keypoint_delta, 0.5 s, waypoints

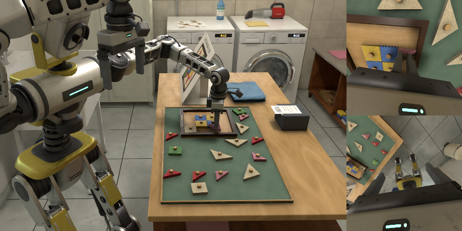R -123 305 771, 0 100 0, -56 0 -83, 110. L 178 689 1208, 0 100 1, -16 0 -99, 12. Base. Camera 743, 0 48 88, 100 1 0

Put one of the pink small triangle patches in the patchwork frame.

R500500500 L500512501503499511499499487 B500500500
